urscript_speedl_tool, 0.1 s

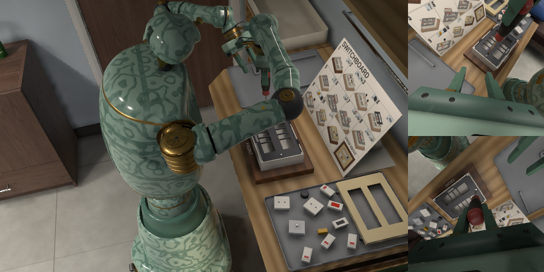R 104 976 1130, 3 100 0, 19 0 98, 28. L 61 1026 1261, 43 74 -51, -77 0 -64, 44. Base. Camera 1242, -8 74 67, 99 11 0

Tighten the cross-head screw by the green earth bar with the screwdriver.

speedl(in_tool([-0.034, -0.111, -0.039, 0.00, 0.02, -1.41]), a=5) # right
rq_move(212) # right
speedl(in_tool([0.000, 0.000, 0.000, 0.00, 0.00, 0.00]), a=5) # left
rq_move(152) # left
set_base([0.000, 0.000, 0.00])
